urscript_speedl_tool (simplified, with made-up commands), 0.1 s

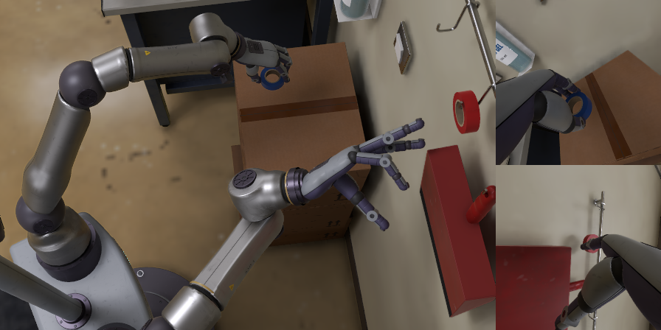R 222 933 331, 87 -1 -49, 35 -69 64, 106, tips 17 -12 136, 31 135 127, 5 170 112, -14 75 133. L 5 1339 778, 0 100 0, -97 0 -23, 53, tips 12 -43 137, 28 -111 138, 6 -113 140, -19 -129 130. Camera 2342, -2 93 38, 100 2 0

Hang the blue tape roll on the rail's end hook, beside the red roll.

right: speedl(in_tool([0.080, -0.089, -0.110, -0.06, 0.34, -0.56]), a=5)
right: rq_move(0)
right: set_thumb([0.000, 0.000, 0.000])
right: set_index([0.000, 0.000, 0.000])
right: set_middle([0.000, 0.000, 0.000])
right: set_ring([0.000, 0.000, 0.000])
left: speedl(in_tool([0.000, 0.000, 0.000, 0.00, 0.00, 0.00]), a=5)
left: rq_move(163)
left: set_thumb([0.000, 0.000, 0.000])
left: set_index([0.000, 0.000, 0.000])
left: set_middle([0.000, 0.000, 0.000])
left: set_ring([0.000, 0.000, 0.000])
